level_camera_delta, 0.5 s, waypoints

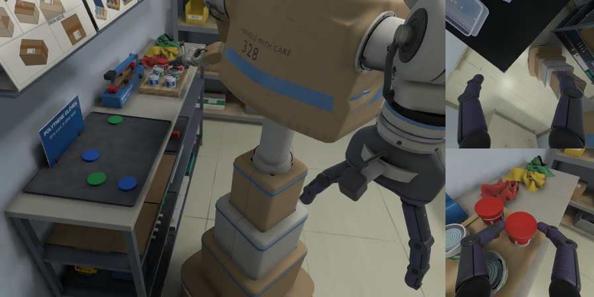R -191 640 1506, -40 47 78, 89 0 46, 54, tips 0 -33 146, 0 38 146. L 184 303 233, 0 100 0, -63 0 78, 126, tips 0 75 146, 0 -74 147. Base. Camera 722, 4 62 79, 100 -6 0

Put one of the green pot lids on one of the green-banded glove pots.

R500501501500500500510t500491500i500502500 L500500500 B500500500
